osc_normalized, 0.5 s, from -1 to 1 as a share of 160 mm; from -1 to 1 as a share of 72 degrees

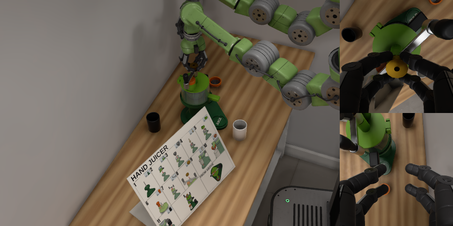R 648 -287 321, 8 43 -90, 95 -30 -6, 27, tips 19 -22 147, 18 22 146, -18 22 146, -18 -22 146. L 603 -119 307, 0 0 -100, -88 -47 0, 9, tips 19 12 145, 18 -13 146, -18 -9 145, -18 11 145. Base. Camera 337 1259 1572, 18 -65 -74, -98 -19 -8

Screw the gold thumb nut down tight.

[0.000, 0.000, 0.000, 0.000, 0.000, 0.000, 0.57, 0.000, 0.000, 0.000, 0.000, 0.000, 0.000, 0.000, 0.000, 0.000, 0.000, 0.000, 0.000, -0.002, -0.005, 0.000, 0.002, 0.000, 0.025, 0.81, 0.006, 0.036, 0.012, -0.006, -0.088, 0.037, -0.006, -0.055, 0.017, -0.006, 0.059, 0.021, 0.000, 0.000, 0.000]
